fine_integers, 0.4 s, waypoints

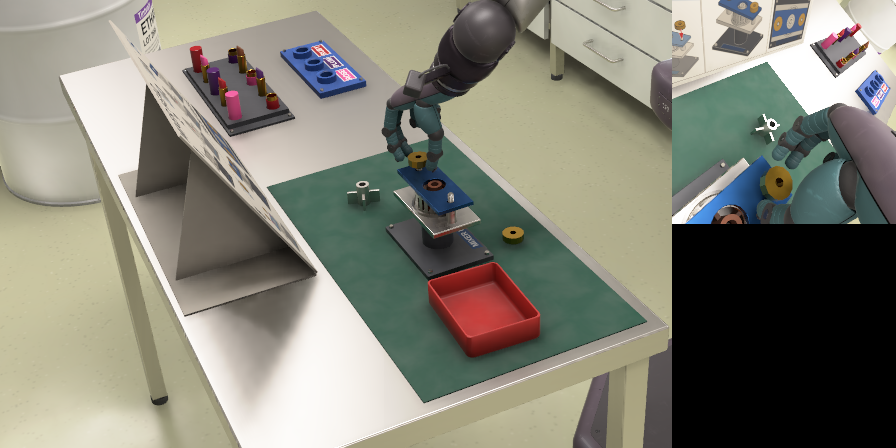R 554 -51 121, 1 0 -100, 37 -93 0, 37, tips 16 20 125, 24 72 125, 6 72 125, -10 41 66, -22 39 59. Base. Camera 1105 1179 903, -27 -79 -55, -92 38 -10
55441,-5100,12105,-30820,-5963,-97,3738,1642,1959,12480,2354,7175,12518,604,7219,12498,-988,4071,6612,-2163,3949,5907,0,0,0

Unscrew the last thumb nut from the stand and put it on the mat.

55347,-4669,11981,-31413,979,57,3563,1469,2141,12377,2352,7181,12516,601,7225,12495,-989,4074,6628,-2140,3949,5836,15,-4,3
